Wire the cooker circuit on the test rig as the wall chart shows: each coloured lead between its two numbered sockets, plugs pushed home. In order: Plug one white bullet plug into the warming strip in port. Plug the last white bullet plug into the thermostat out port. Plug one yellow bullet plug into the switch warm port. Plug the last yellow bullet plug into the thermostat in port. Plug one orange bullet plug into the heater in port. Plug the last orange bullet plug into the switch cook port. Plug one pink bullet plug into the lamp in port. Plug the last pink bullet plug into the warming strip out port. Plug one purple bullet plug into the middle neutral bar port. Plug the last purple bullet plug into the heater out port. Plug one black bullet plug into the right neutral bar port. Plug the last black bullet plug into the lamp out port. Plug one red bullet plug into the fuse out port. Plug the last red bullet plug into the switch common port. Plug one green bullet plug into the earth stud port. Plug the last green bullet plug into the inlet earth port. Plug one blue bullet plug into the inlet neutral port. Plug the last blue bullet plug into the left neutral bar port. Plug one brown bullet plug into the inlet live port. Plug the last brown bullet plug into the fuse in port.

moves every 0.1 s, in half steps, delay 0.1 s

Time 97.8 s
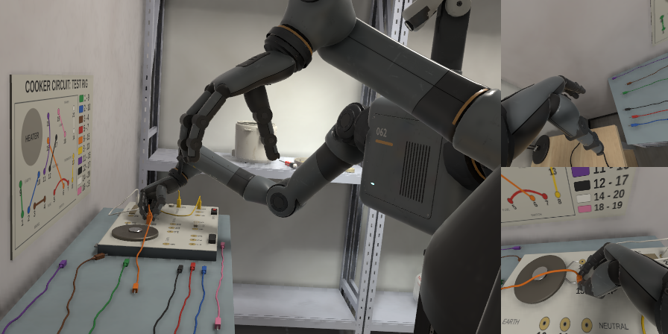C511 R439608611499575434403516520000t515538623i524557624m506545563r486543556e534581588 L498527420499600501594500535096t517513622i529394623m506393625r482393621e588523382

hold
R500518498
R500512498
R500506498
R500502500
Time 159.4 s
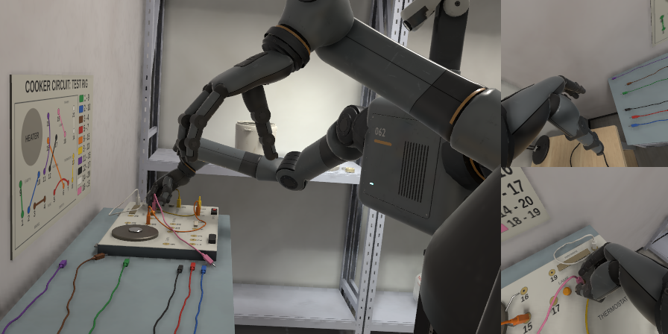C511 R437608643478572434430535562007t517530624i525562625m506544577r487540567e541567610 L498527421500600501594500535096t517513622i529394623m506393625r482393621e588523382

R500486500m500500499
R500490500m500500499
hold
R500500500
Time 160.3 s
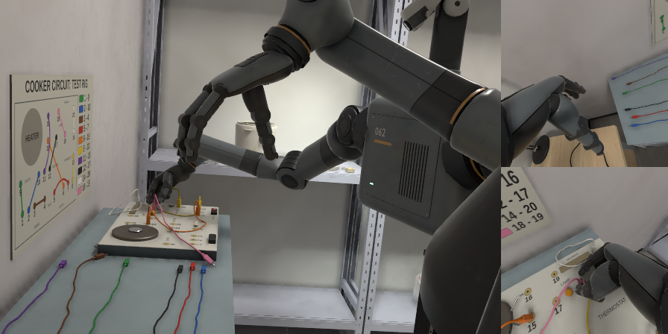C511 R437604643477573435429533562007t517530624i525562625m506544575r487540567e542567610 L498528421500600501594500535096t517513622i529394623m506393625r482393621e588523382

R503490495526498515500
R503494495518498512500
R502496498509498505500
hold
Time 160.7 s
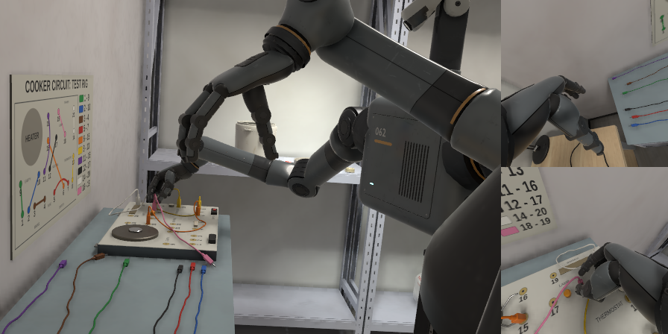C511 R438603642470580447426516565007t517530624i525562625m506544575r487540567e550572610 L498527421500600501594500535096t517513622i529394623m506393625r482393621e588523382

R498500500
hold
hold
R500506500
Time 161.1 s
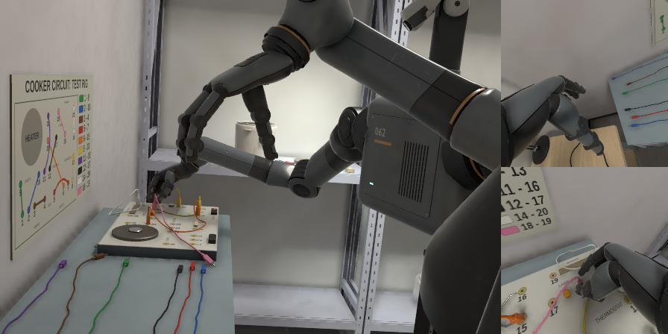C511 R438603642470580448426515565007t517530624i525562625m506544575r487540567e550572610 L498528421500600501594500535096t517513622i529394623m506393625r482393621e588523382

R500512500
R500516500
R500514500
R500510500
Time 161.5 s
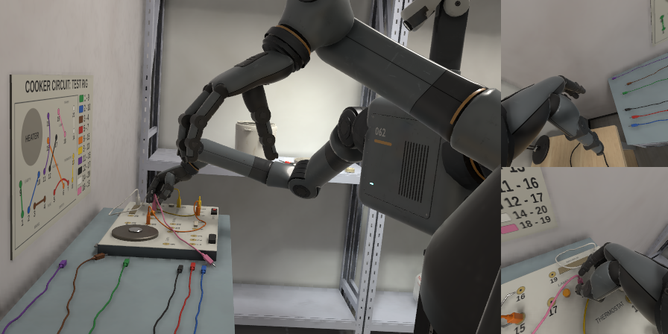C511 R437605642470580448426515565007t517530624i525562625m506544575r487540567e550572610 L498528421500600501594500535096t517513622i529394623m506393625r482393621e588523382

R500506500
hold
hold
hold
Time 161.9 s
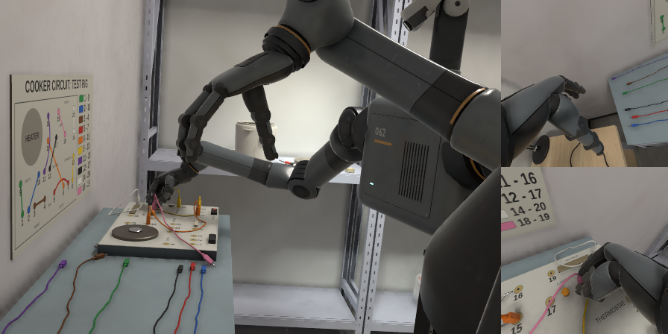C511 R437606643470580448426515565007t517530624i525562625m506544575r487540567e550572609 L498528421500600501594500535096t517513622i529394623m506393625r482393621e588523382

Rt500505500i500494500
hold
Rt500505500i499494500
Rt500499500i500495500
Rt501508497i499491496m500500499r500500499
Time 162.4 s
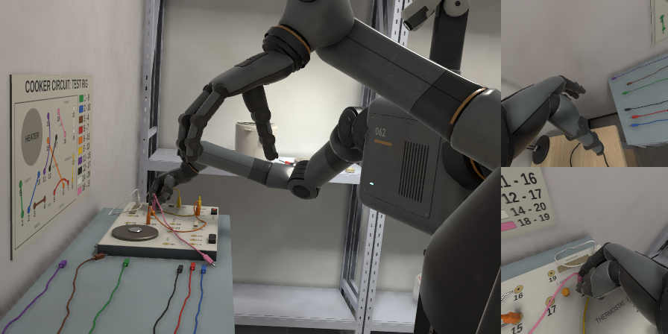C511 R437606642470580448426515565001t517533624i524558626m506544575r487540567e550572609 L498528421500600501594500535096t517513622i529394623m506393625r482393621e588523382

Rt502518494i499483492m500500497r500500497
Rt503525491i498479489
Rm500500497r500500497
Rm500500497r500500497
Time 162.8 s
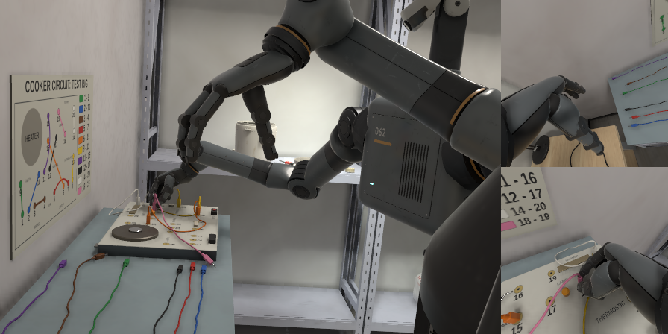C511 R437606642470580448426515565000t515535623i524555624m506544572r487540564e550572609 L498528421500600501594500535096t517513622i529394623m506393625r482393621e588523382

Ri498479490m500500497r500500497
Rm500500497r500500497
hold
Rt506522491m500500497r500501497
hold
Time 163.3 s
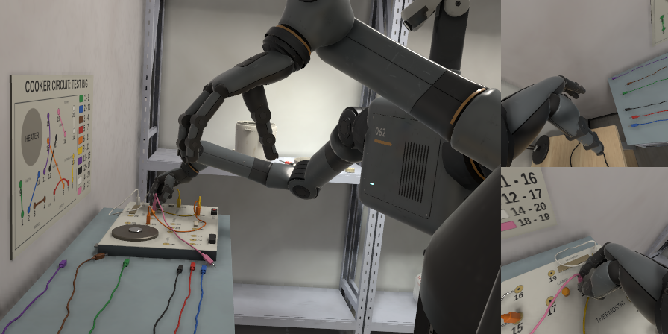C511 R438606642471580448426515565000t515535623i524555625m506544568r487540560e550572609 L498528421500600501594500535096t517513622i529394623m506393625r482393621e588523382

Rm500500497
Rt506526489i498475486m500500497r500501499
R498500500502500498500i498474486m500501498
R498500498503500495500r500501499
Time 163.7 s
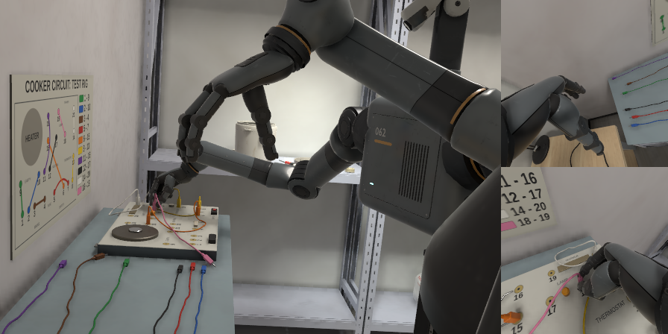C511 R438606642471580448426515565000t515536623i524555625m506544565r487541558e550572609 L498528421500600501594500535096t517513622i529394623m506393625r482393621e588523382

R498504498t507527488r500501499
R498508500
R498512500
R498518500
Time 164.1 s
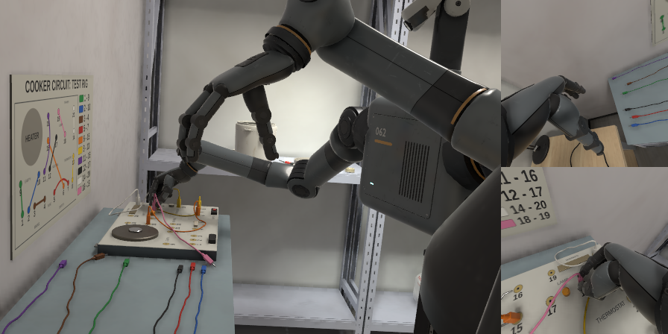C511 R437606642472581449426515565000t515536623i524555625m506545564r486543556e549572609 L498527420500600501594500535096t517513622i529394623m506393625r482393621e588523382

R500522500
R500524500
R498526500
R498528498
